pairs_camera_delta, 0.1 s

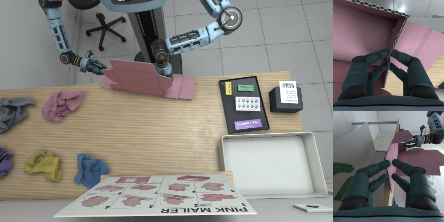R -372 -241 1141, 94 33 -1, 7 -23 -97, 2, tips 18 -3 127, 19 15 131, -19 15 131, -19 -8 129. L -9 -162 1023, 9 45 89, 100 -4 -8, 0, tips 19 6 130, 19 -7 126, -19 -7 131, -19 5 129. Base. Camera 1793, -9 -27 -96

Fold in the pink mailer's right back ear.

R: position x=+8 y=+14 z=+42 rotation rx=+0.7 ry=-0.4 rz=+0.3 grip=+13 thumb thumb_x=+0 thumb_y=-14 thumb_z=+5 index index_x=+0 index_y=+0 index_z=+0 middle middle_x=+0 middle_y=-1 middle_z=-1 ring ring_x=+0 ring_y=-7 ring_z=+3 | L: position x=+1 y=+3 z=+7 rotation rx=+1.1 ry=-0.1 rz=-0.5 thumb thumb_x=+0 thumb_y=-28 thumb_z=-20 index index_x=+0 index_y=+32 index_z=-24 middle middle_x=+0 middle_y=+43 middle_z=-38 ring ring_x=-2 ring_y=-38 ring_z=-34 | base forward=+0 left=+0 turn_left=-0.1
